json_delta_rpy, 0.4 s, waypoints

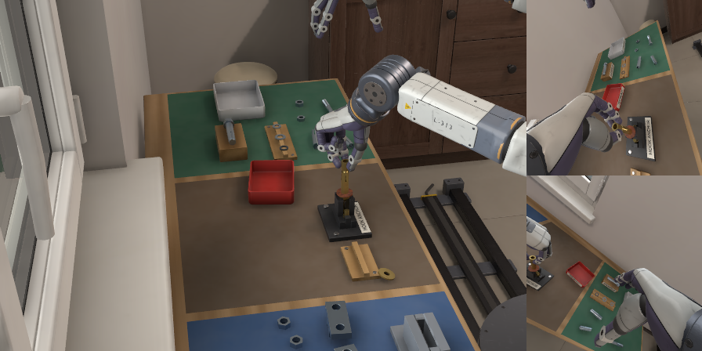R 559 -131 293, 0 0 -100, 100 0 0, 96, tips 15 -12 123, 21 106 124, 4 106 125, -13 107 122, -28 104 102. L 614 104 137, -1 1 -100, -50 87 1, 7, tips 15 -36 123, 24 -58 125, 6 -58 125, -10 -40 63, -21 -39 56. Camera 910 1275 867, -10 -84 -53, -99 14 -3

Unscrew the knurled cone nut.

{"right": {"position": {"x": 0.4, "y": -0.7, "z": -0.5}}, "left": {"position": {"x": -0.3, "y": -1.5, "z": 0.9}, "rotation": {"roll": -0.2, "pitch": -0.4, "yaw": 43.5}, "grip": 0.00, "thumb": {"thumb_x": 1.6, "thumb_y": -11.4, "thumb_z": -3.7}, "index": {"index_x": -1.2, "index_y": 5.8, "index_z": -2.0}, "middle": {"middle_x": -0.2, "middle_y": 6.9, "middle_z": -2.9}, "ring": {"ring_x": 0.1, "ring_y": 0.0, "ring_z": -4.3}, "little": {"little_x": 0.2, "little_y": -0.1, "little_z": -2.7}}}
